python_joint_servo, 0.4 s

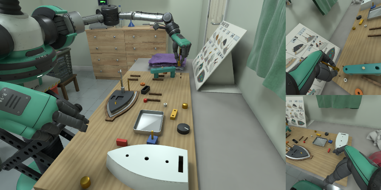R joints 145 105 -121 125 -76 67 -144, 419 -288 153, -17 57 -80, 98 2 -20, 96, tips 15 -9 124, 23 102 126, 7 103 125, -10 40 66, -21 39 60. L joints 116 52 -112 64 128 -52 -40, 667 317 101, 1 -5 -100, -76 65 -4, 1, tips 14 -35 124, 16 -58 125, 7 -44 65, -10 -41 58, -21 -40 53. Torso joints 175. Base. Camera 669 -533 364, -21 85 -48, 98 21 -4
right.servo_j([2.534, 1.833, -2.108, 2.188, -1.329, 1.175, -2.515])
right.gripper.move(0.096)
right.move_thumb(0.015, -0.009, 0.124)
right.move_index(0.023, 0.102, 0.126)
right.move_middle(0.007, 0.103, 0.125)
right.move_ring(-0.010, 0.040, 0.066)
right.move_little(-0.021, 0.039, 0.060)
left.servo_j([2.021, 0.910, -1.950, 1.125, 2.236, -0.912, -0.701])
left.gripper.move(0.001)
left.move_thumb(0.014, -0.035, 0.124)
left.move_index(0.016, -0.058, 0.125)
left.move_middle(0.007, -0.044, 0.065)
left.move_ring(-0.010, -0.041, 0.058)
left.move_little(-0.021, -0.040, 0.053)
torso.move(0.175)
base.move(0.000, 0.000, 0.000)

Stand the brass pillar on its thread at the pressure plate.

right.servo_j([2.541, 1.834, -2.110, 2.189, -1.330, 1.178, -2.512])
right.move_index(0.024, 0.103, 0.126)
right.move_middle(0.006, 0.103, 0.125)
left.servo_j([2.360, 0.971, -2.261, 1.700, 1.668, -0.676, 0.363])
left.gripper.move(0.000)
left.move_thumb(0.020, -0.060, 0.114)
left.move_index(0.020, -0.035, 0.114)
left.move_middle(0.007, -0.045, 0.063)
left.move_ring(-0.010, -0.042, 0.057)
left.move_little(-0.021, -0.041, 0.052)
torso.move(0.174)
